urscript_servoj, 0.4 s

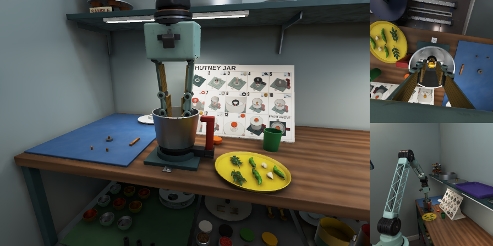R joints 15 29 107 -6 41 -123, 727 -214 116, 3 -8 -100, 93 37 0, 34. Torso joints 31. Camera 416 180 266, 55 -78 -30, -81 -58 1
servoj([0.2667, 0.5099, 1.8751, -0.1015, 0.7103, -2.1460])
rq_move(206)
set_torso([0.031])

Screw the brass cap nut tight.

servoj([0.2954, 0.5286, 1.8408, -0.0022, 0.7659, -2.2493])
